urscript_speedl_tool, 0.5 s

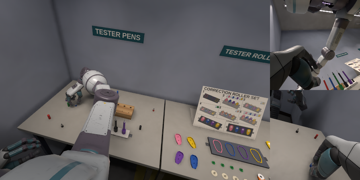R -406 728 749, -7 100 -6, -80 -9 -60, 11, tips 22 35 153, 24 80 155, 8 54 93. L -418 632 324, 74 26 62, -20 96 -17, 30, tips 22 -33 154, 30 -83 155, 6 -84 154. Base. Camera 1598, 5 60 80, 100 -8 0

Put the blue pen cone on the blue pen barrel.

speedl(in_tool([0.000, -0.001, 0.010, 0.00, 0.00, 0.00]), a=5) # right
rq_move(245) # right
set_thumb([0.000, 0.012, 0.000]) # right
set_index([0.000, -0.010, 0.000]) # right
set_middle([0.000, 0.000, 0.000]) # right
speedl(in_tool([0.000, 0.000, 0.000, 0.00, 0.00, 0.00]), a=5) # left
rq_move(191) # left
set_thumb([0.000, 0.000, 0.000]) # left
set_index([0.000, 0.000, 0.000]) # left
set_middle([0.000, 0.000, 0.000]) # left
set_base([0.000, 0.000, 0.000])
